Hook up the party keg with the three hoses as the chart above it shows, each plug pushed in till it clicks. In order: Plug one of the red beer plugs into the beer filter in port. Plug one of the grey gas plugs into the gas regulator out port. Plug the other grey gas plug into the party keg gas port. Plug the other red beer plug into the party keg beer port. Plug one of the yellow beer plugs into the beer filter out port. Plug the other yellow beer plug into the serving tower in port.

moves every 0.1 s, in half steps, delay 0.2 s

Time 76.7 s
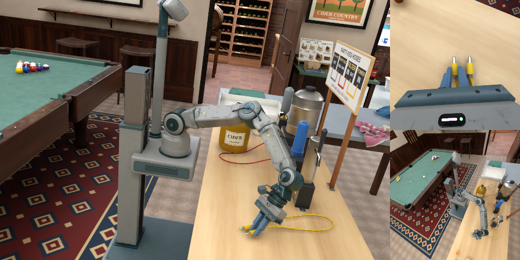C522 R574687494456587478455500589014e573606588

R510388547507470492500
R513388551507470492500
R514388555509470492500
R515392557511470491500
R516392560511470491500
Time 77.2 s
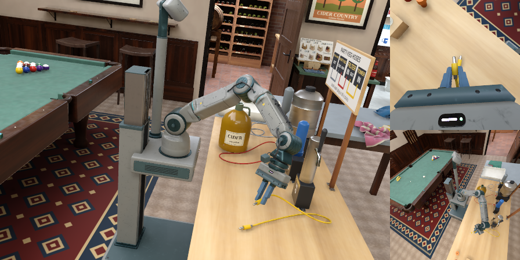C522 R577659506470591472433501574014e562581603

R517394562511468493500
R518396567513468494500
R519400569513468492500
R521400572515466492500
R522402574516464495500
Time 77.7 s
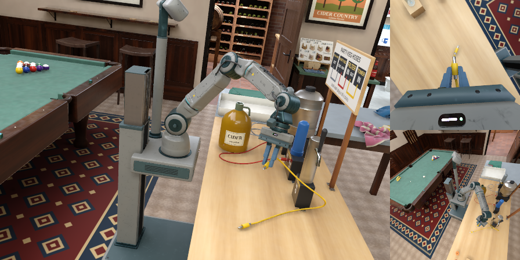C522 R581633521484595474416500554014e548566612

R525406580518464495500
R527412585520462496500
R529416592520458496500
R534426597522454497500
R536440602525452500500
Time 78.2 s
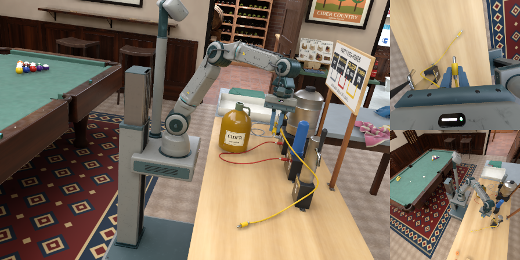C522 R588605544497599487402500519014e532557618

R536460602525450502500
R537482600522450503500
R533508599520450504500
R532534595515448507500
R532560588511448506500
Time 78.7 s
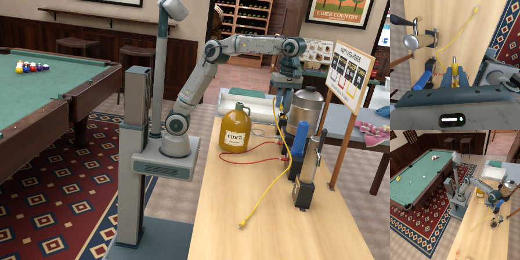C522 R597593571499600506404500474014e531556620

R529582579506450502500
R524598567499452497500
R521604557494456494500
R521608551490460491500
R519612544490464486500
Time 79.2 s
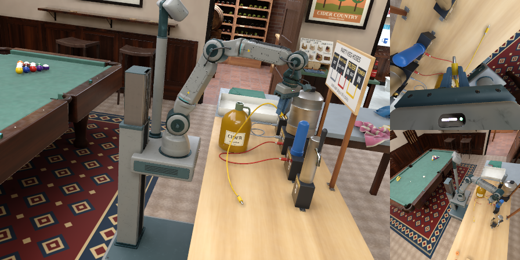C522 R605614592493599508426500433014e529556626

R519614538487466481500
R519614533486466479500
R517612531485468474500
R519610527486470472500e501500517
R518598523487472470500
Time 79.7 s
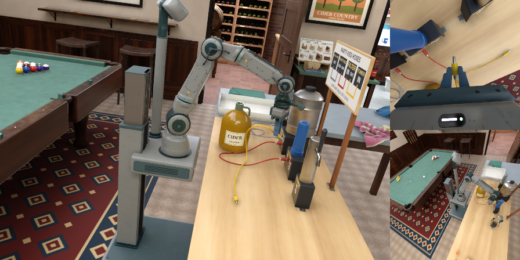C522 R610644603507600496452500412014e527555629

R517588518490476472500
R515574513494480475500
R515564511493482477500
R516556509494484481500
R515548507497486484500
